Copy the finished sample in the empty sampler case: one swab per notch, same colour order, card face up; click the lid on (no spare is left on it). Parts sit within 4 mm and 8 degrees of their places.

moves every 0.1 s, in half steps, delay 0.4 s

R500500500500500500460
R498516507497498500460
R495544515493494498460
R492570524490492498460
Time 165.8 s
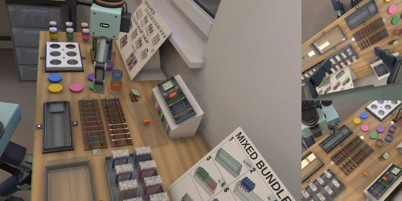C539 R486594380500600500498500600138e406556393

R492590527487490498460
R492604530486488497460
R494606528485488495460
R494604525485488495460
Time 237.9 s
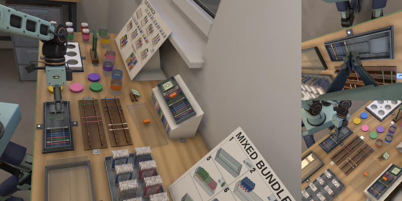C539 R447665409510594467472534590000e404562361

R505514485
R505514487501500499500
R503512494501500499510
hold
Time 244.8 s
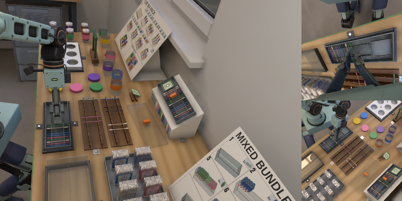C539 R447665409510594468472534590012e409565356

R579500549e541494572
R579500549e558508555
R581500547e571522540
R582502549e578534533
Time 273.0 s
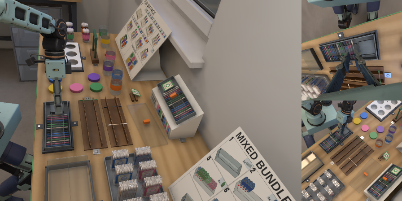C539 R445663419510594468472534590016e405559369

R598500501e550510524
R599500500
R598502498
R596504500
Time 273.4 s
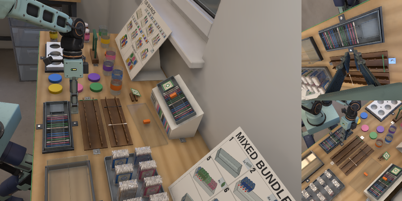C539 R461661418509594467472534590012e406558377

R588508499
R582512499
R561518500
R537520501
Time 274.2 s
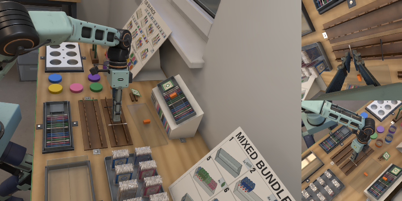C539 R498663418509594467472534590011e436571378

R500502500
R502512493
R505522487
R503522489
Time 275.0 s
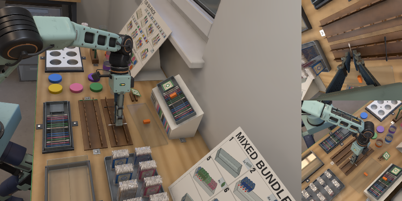C539 R500668416510594467472534590011e438573377

hold
hold
hold
hold
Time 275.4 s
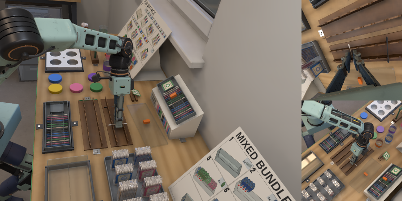C539 R500669416510594467472534590011e439573376

hold
R500498500
R500484500
R497470500
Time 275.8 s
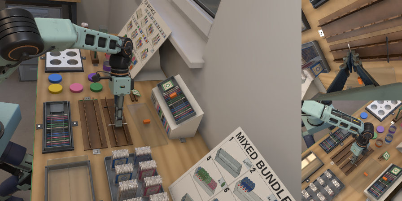C539 R500669416510594467472534590000e439573376

R486470500504500502500
R472476502507500502500
R448486503511500503500
R426492507513500505500e435464487
R411496508514500506500
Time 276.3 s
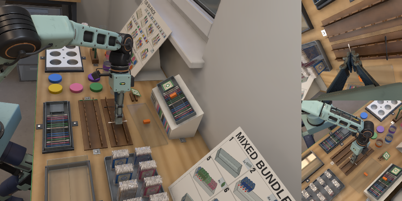C539 R499665416510594468472534590000e437572376

R404498509514500506500
R402500507514500506500
R402500507515500507500e426484471
R402498507515500507500e449502444
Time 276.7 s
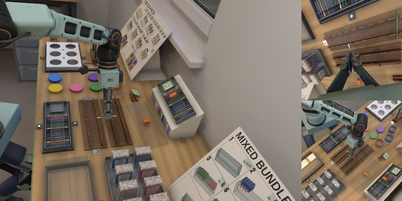C539 R487662417509597476472525592000e426566373

R402498507515502507500e465518423
R408504508514500509500e478526422
R418510506513500507500e485528432
R439516506511500506500
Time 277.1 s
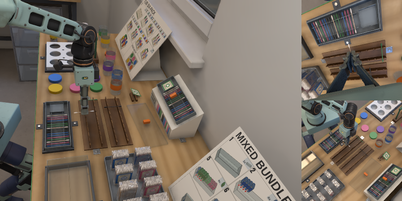C539 R465662419506599487471514594000e408560370

R462518503510500504500
R482512501
R494504500503500503500
hold
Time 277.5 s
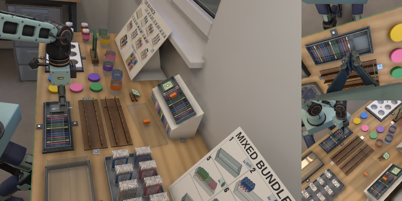C539 R446664421502600496470504595000e401564354

hold
R502504496
R503508492
R503512494
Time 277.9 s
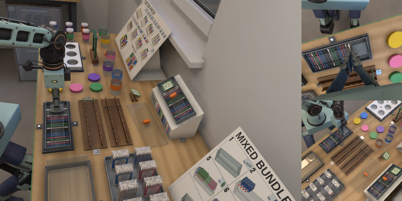C539 R442666421500600500470500596000e400566350

R501512499500500500510
hold
R500498500
R500484500
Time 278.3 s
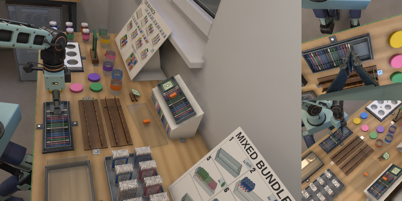C539 R443667420500600500470500596000e400566350

R500474500
R500480500500500500493e481492507
Re464478529
Re458474540
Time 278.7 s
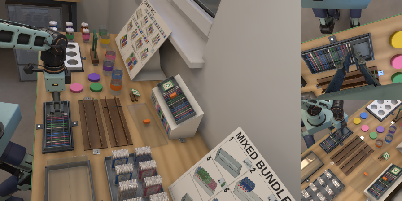C539 R443667420500600500470500596016e400566350

Re459476541
Re464478540
Re465482539
Re467484537
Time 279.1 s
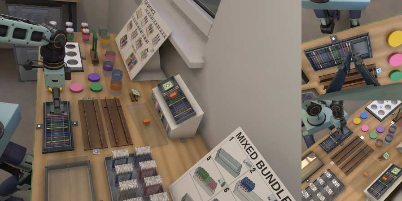C539 R443664420500600500470500596008e396564352

Re471486536
Re472488535
R500500500499500499500e475492532
Re477492531
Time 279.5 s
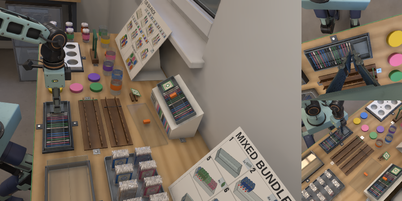C539 R443664420500600500470500596008e388560361

Re478492529
Re481494529
Re484496526
R511498503500500500540e495494530
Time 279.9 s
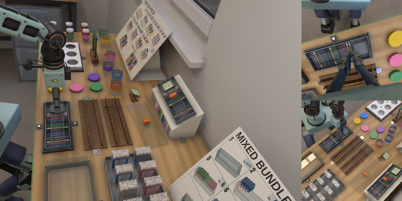C539 R443664420500600500470500596008e382557369

R535496511501500501540
R560494520500498503540
R580490526498498504540
R593488531497498503533
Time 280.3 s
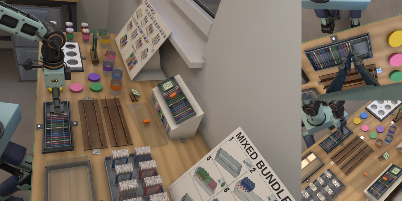C539 R443664420500600500470500596008e377556375

R594490532499498501500
R594490535500496503500
R591492538500496503500
R592492539499498501500
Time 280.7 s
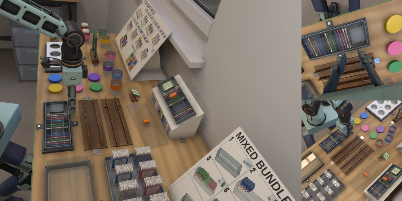C539 R458662425497600499469500595048e386554388

R592492542499498501500
R589494545499498501500
R586496547499496501500
R585496552500496503500
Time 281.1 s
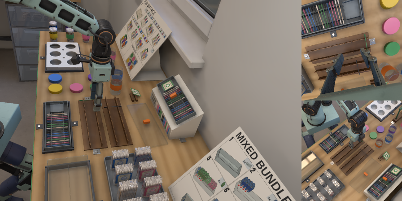C539 R478660432494600498467500594060e402556407

R583498556500498503500
R576500563499498501500
R569504570499498501500
R557508578500498503500
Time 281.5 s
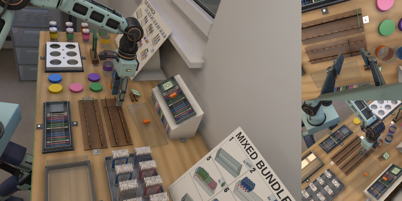C539 R498659442492600496465500594060e419565421

R539514582501498501500
R522514576500498500500
R507512557500498500500
R499508534
